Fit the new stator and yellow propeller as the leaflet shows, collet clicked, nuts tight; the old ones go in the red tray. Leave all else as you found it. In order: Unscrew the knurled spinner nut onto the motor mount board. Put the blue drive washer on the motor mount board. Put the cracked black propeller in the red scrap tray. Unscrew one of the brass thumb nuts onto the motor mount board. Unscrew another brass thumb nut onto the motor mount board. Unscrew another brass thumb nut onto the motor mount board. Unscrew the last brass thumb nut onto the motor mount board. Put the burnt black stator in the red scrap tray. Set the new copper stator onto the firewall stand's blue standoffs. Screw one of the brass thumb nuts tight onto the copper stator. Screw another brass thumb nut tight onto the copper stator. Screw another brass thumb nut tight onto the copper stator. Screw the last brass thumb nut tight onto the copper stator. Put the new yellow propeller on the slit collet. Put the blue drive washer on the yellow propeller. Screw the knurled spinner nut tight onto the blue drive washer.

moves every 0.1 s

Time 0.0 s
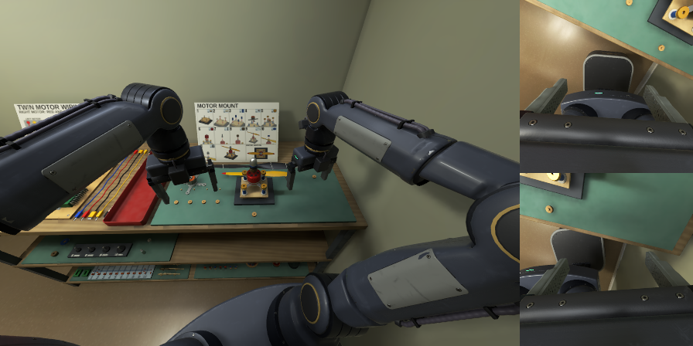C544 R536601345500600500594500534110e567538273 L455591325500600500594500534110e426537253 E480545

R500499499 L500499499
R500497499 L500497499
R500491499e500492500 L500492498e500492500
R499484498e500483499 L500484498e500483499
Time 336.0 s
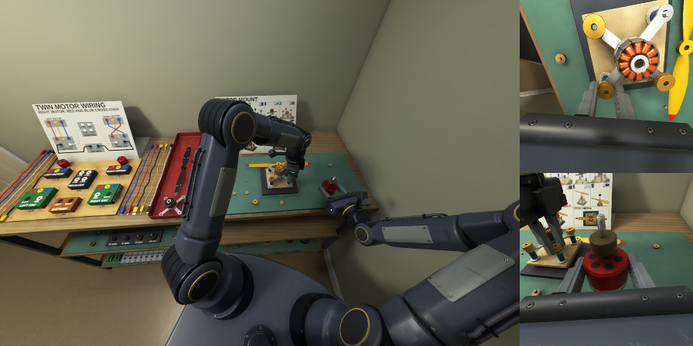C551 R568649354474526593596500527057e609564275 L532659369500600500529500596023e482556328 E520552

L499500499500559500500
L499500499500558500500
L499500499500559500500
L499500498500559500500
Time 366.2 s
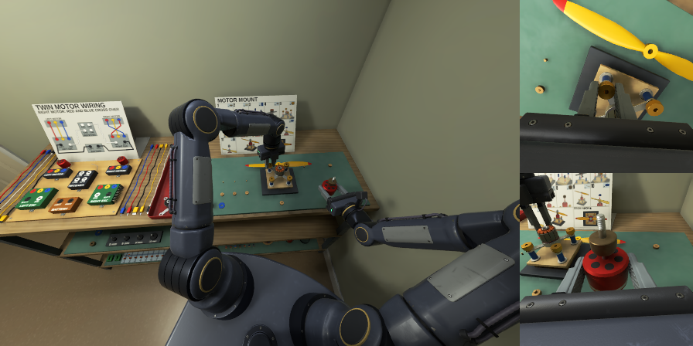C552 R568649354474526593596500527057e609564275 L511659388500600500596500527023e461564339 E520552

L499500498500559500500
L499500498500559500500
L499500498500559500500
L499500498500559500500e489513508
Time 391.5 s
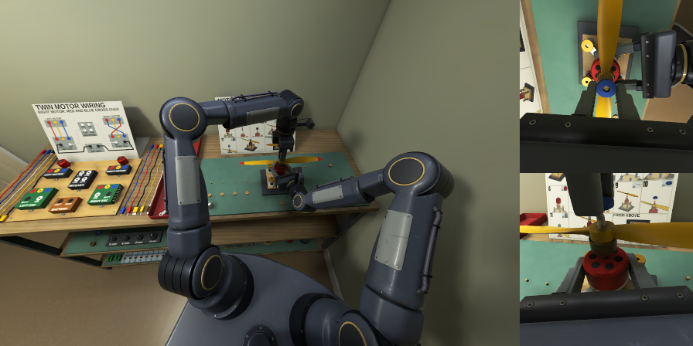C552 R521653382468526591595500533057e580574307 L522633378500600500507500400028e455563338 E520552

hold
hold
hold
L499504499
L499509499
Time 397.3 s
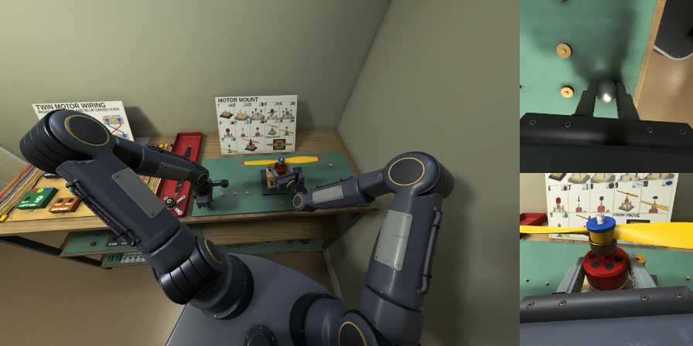C551 R521653382469526591595500533057e581575307 L445677346500600500507500400027e417554311 E520552

L501485498500496500500
L501468499500489500500
L501452499501473501500
L502444500500457500500
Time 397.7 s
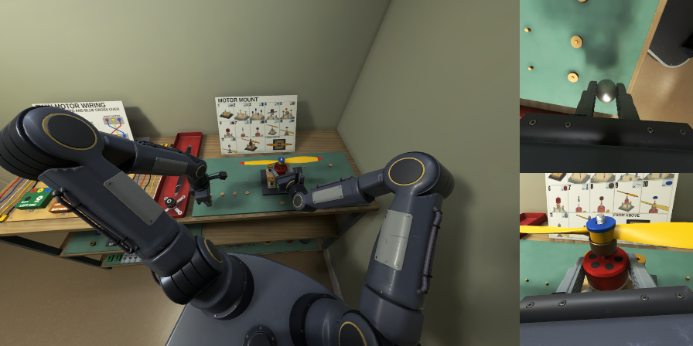C551 R521653382469526591595500533057e581575307 L445668346500600500521500402027e422546301 E520552

L509442503500451499500
L518445506500451499500
L528452510499452500500
L536462514499453500500
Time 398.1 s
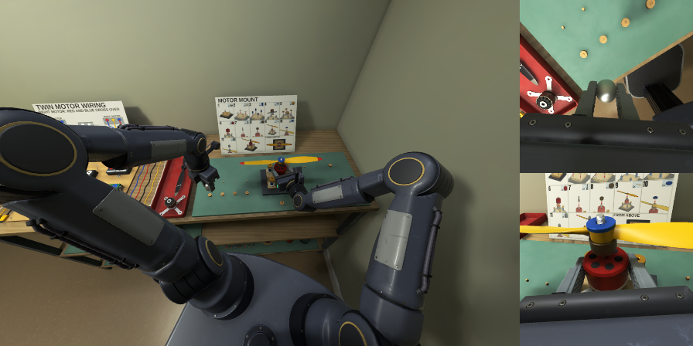C551 R521653382469526591595500533057e581575307 L452641349500600500586500448027e431538288 E520552

L542473518500454500500
L545481519500456499500
L548487519500456499500e497513538
L549493520501455500500e502515543
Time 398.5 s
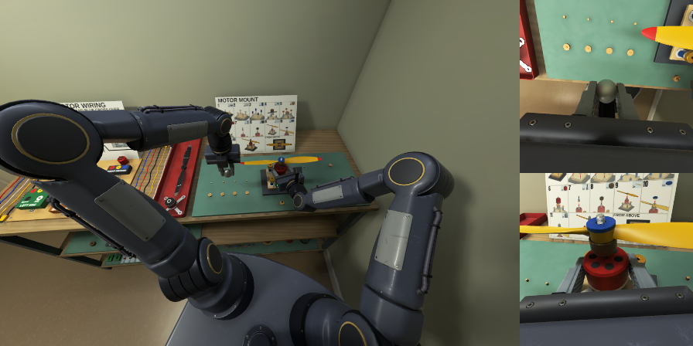C551 R521653382469526591595500533057e581575307 L472632357500600499599500515027e429541299 E520552

L550496521501454500500
L552498521500452499500
L554499522501450499500
L558499523501448500500
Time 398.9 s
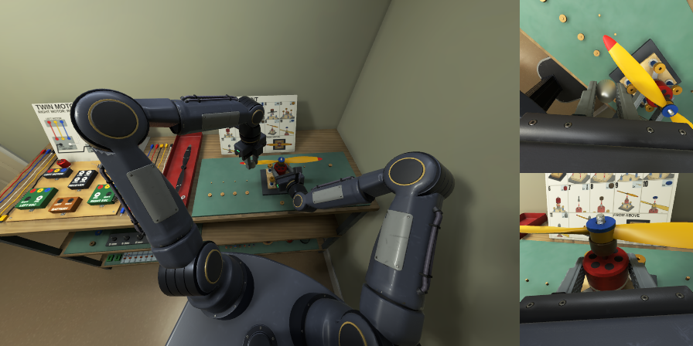C551 R521653382469526591595500533057e581574307 L495631367500600500563500577027e439548318 E520552

L557499523501449500500
L553499522501452500500e543515528
L546500519501458499500e539516523
L530503512501474499500
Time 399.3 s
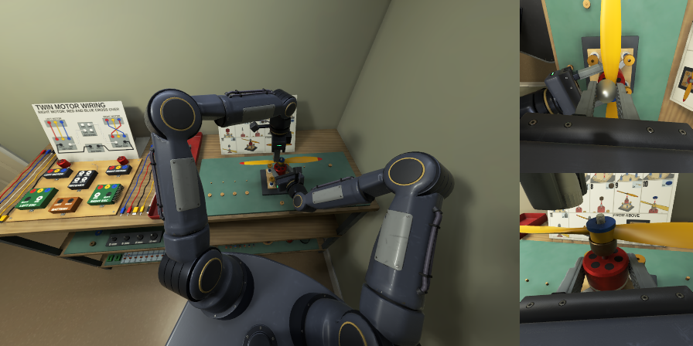C552 R521653382468526591595500533057e580574307 L518631376499600499497501600027e457554331 E520552

L517504506501487499500
L507502502
hold
L499499500
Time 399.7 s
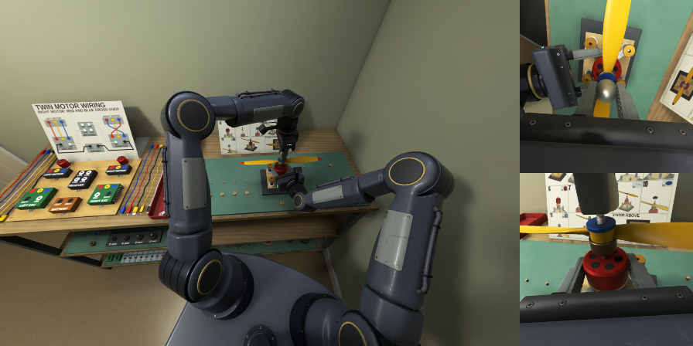C552 R521653382469526591595500533057e580574307 L523633378500600500486500599027e461556332 E520552

hold
L499501499
L498505499
L497506499
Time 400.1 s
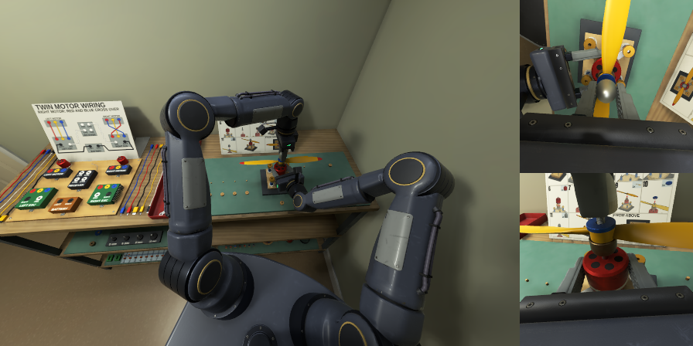C552 R521653382469526591595500533057e580574307 L522634379500600500486500599027e461556332 E520552

L498503499
hold
hold
L499500500500525500500
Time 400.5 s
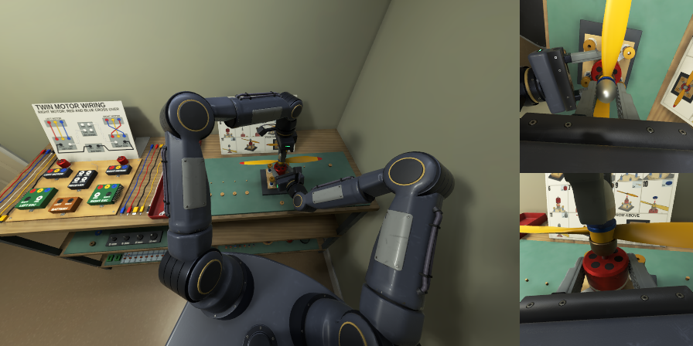C551 R521653382469526591595500533057e580574307 L522635379500600500491500600027e461556333 E520552

L499500500500550500500
L499500500501558500500e493510510
L499500499501559501500
L499500499501558501500
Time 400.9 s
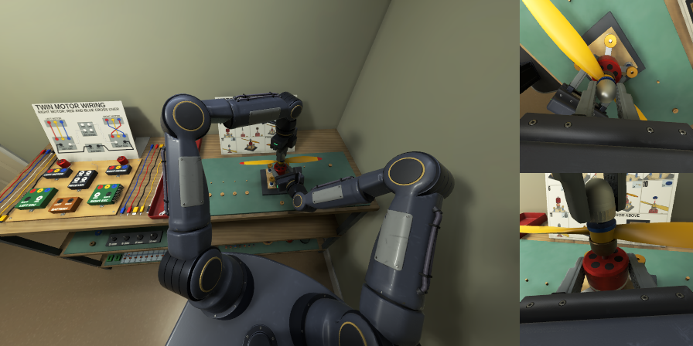C551 R521653382469526591595500533057e580574307 L522635379500600500562500579027e458559336 E520552

L499500499500560500500e493512510
L499500499500559500500
L500500499500559501500
L500500499500559501500e495513510
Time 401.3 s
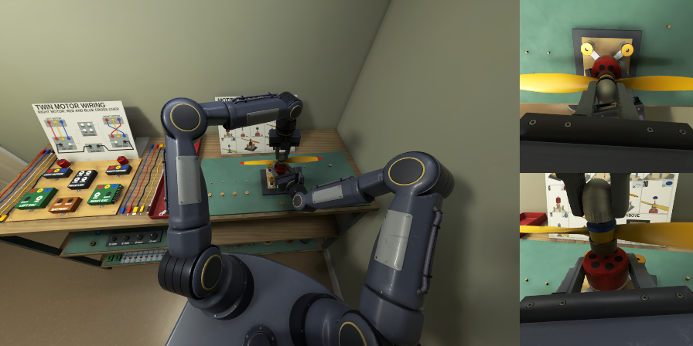C551 R521653382469526591595500533057e580574307 L522635379500600500599500488027e455563339 E520552

L499500499500559500500
L499500499500558500500
L499500499501559501500e496513509
L499500499501560501500
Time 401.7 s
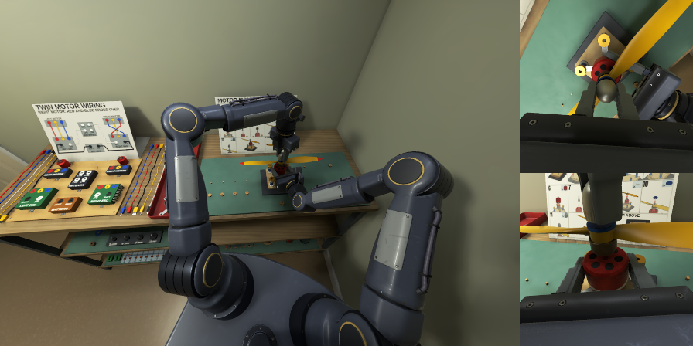C551 R521653382469526591595500533057e580575307 L522635379500600500553500415027e452569343 E520552

L499500499500559501500
L499500499500558501500e497513507
L499500499501558500500
L499500500501560500500
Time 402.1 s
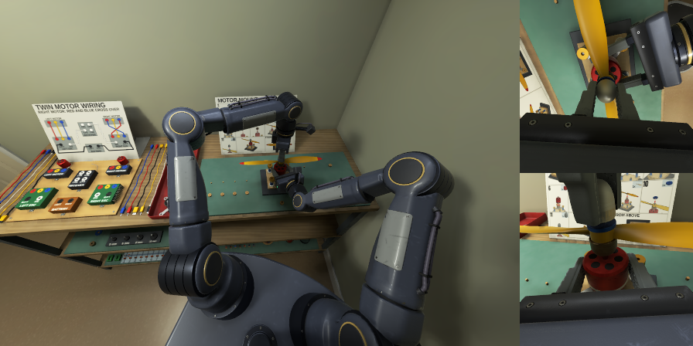C551 R521653382469526591595499533057e580574307 L522635378501600500467500406027e451573346 E520552

L499500500501560501500e498513507
L499500500501559501500
L499500500501558500500
L499500500501558500500e498513506
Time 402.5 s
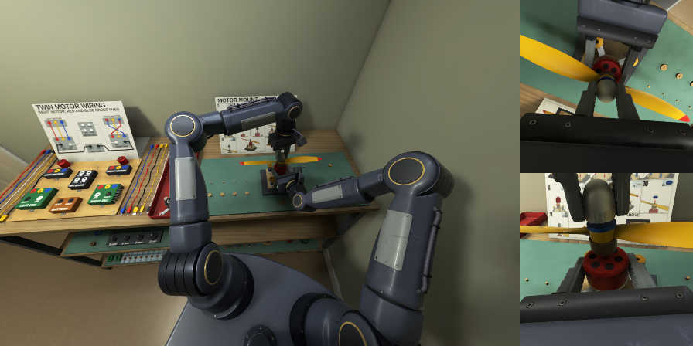C551 R521653382469526591595500533057e580574307 L522635379500600500406500467027e450578348 E520552

L499500500501559500500
L499500500501558500500
L499500500501554500500e500511505
L499500500501533501500
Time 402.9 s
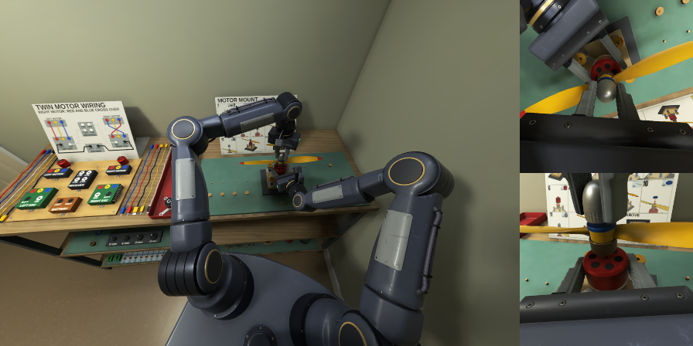C551 R521653382469526591595500533057e580574307 L522635379501600500411501546027e449583350 E520552

L499500500500512501500
hold
hold
L499500499501499500510
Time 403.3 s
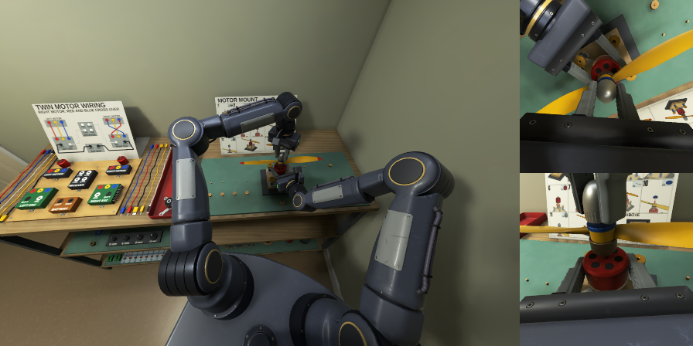C551 R521653382469526591595500533057e580574307 L522635379500600499414501551027e449584351 E520552

hold
hold
hold
L500500499
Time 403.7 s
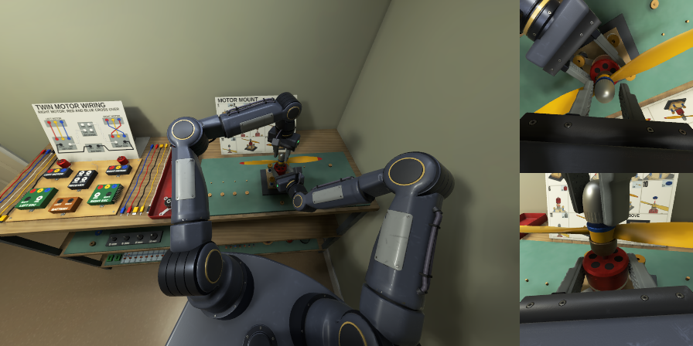C552 R521653382469526591595500533057e581574307 L522635379501600500414500550037e449584350 E520552

hold
L501499498500496501500
L500499498500475500500
L500499499500453500500e501494497
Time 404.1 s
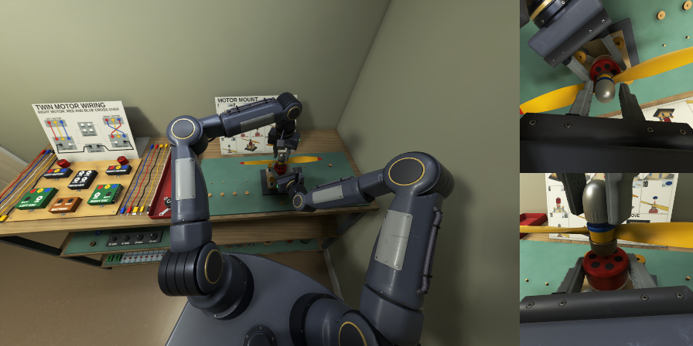C552 R521653382468526591595500533057e580575307 L522635379500600500406500535037e449582350 E520552

L500499499500444500500
L501499499500443500500e503491496
L500499499500442500500
L500499499500441500500e503491496
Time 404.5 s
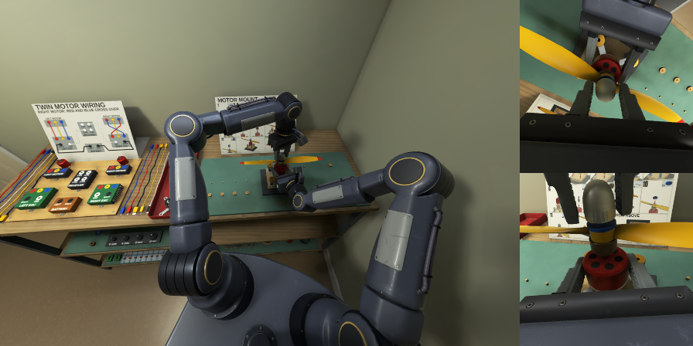C552 R521653382469526591595500533057e580574307 L522635379500600500419500441037e450578348 E520552

L500499498500442500500
L500499498500441500500
L500499499500442500500e504491496
L501499499500441500500
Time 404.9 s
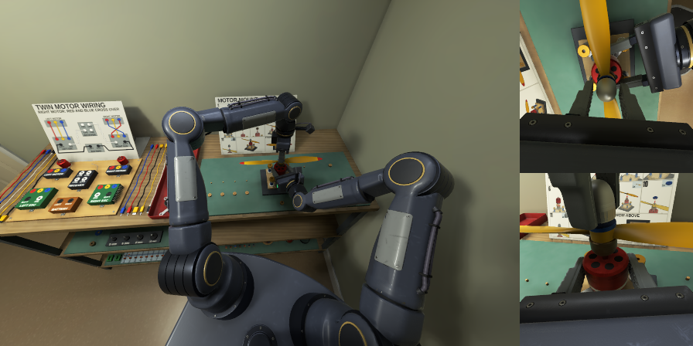C552 R521653382469526591595500533057e580575307 L522635379500600500485500401037e451573345 E520552

L500499499500442500500
L500499499500442500500e504491494
L500499498500441500500
L500499499500441500500e505492495
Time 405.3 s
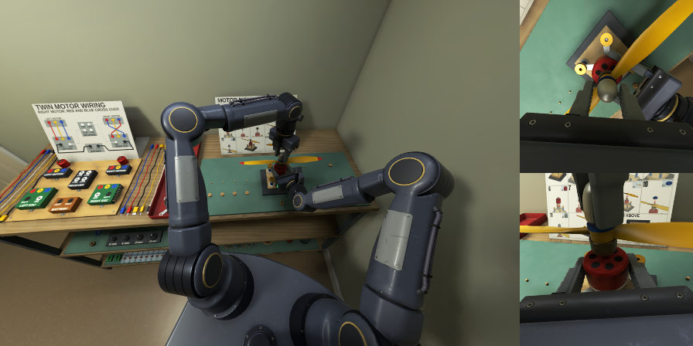C552 R521653382469526591595500533057e580575307 L522635379500600500575500434037e453568342 E520552

L500499499500441500500
L500499499500441500500
L500499498500442500500e506492494
L500499499500441500500
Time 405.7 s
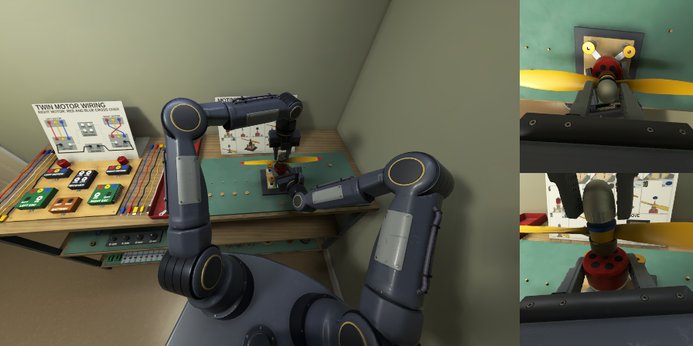C551 R521653382469526591595500533057e580575307 L522635379500600500598500519037e455564339 E520552

L500499499500441500500
L500499499501443500500e507492494
L500499499501443500500
L500499499500441499500
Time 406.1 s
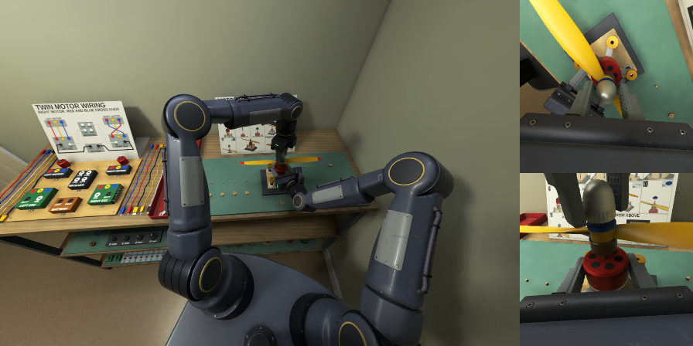C552 R521653382469526591595500533057e580575307 L522635379500600500548500588037e458559336 E520552

L500499498500442499500e507494494
L500499498500445500463
L500499499500466500500
L500499499500489500500
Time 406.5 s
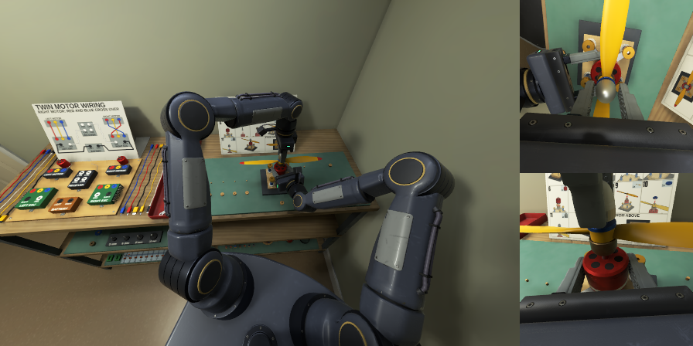C551 R521653382468526591595500533057e580574307 L522635379500600500486500599028e461556333 E520552

L499500499500498500500
hold
hold
L500500499500504500500
L500500499500525500500
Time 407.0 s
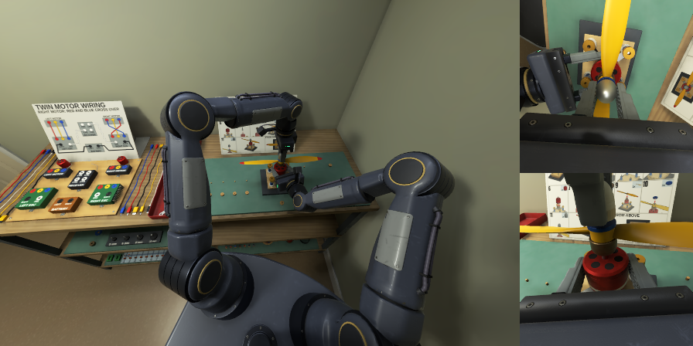C551 R521653382469526591595500533057e580574307 L522635379500600500488500599027e461556333 E520552

L500500499501547500500
L500500499501558500500e492510510
L500500499500559501500
L499500499500558501500
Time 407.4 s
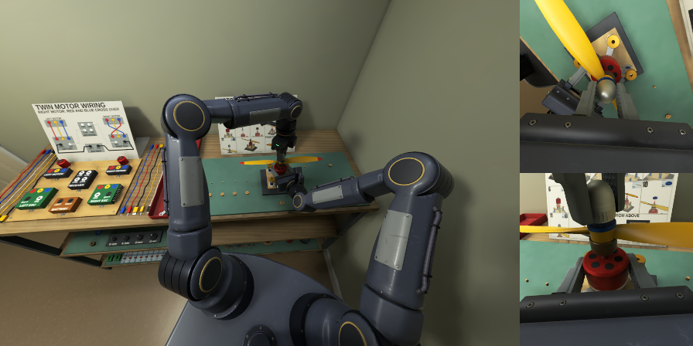C552 R521653382469525591595500532057e581575307 L522635379500600500562500578027e458560336 E520552

L499500499500559500500e493511509
L499500498500559500500
R500499499 L499500499500560501500e495513510
L499500498500558501500
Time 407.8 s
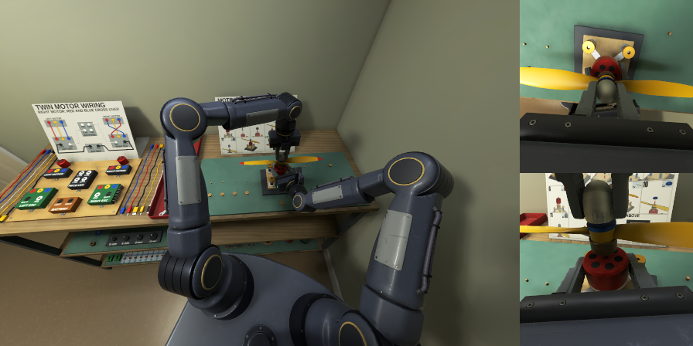C551 R521653382469525591595500533057e580575307 L522635379501600500600499499027e455564340 E520552

L499500499500558501500
L499500499501558501500e496513509
L499500499501558501500
L499500499501558501500
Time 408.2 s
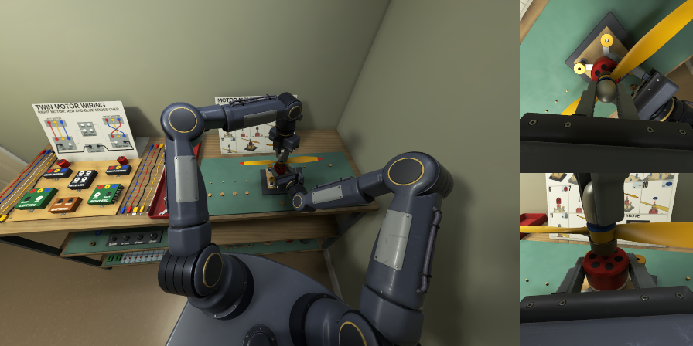C552 R521653382469525591595500533057e580575307 L522635379501600500563499422027e452569343 E520552

L498500499501559501500e497512508
L498500499501559501500
L498500500501559501500
L499500500501559501500e499513507
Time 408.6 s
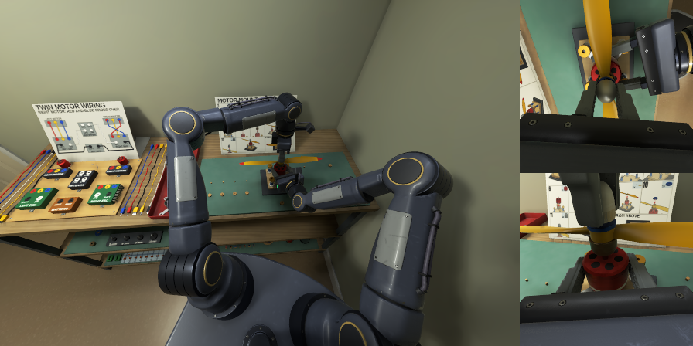C551 R521653382469526591595499533057e580575307 L522635379501600499478499403027e451574346 E520552

L499500500501559501500
L499500500501558500500e498513506
L499500500501557500500
L499500500501558500500
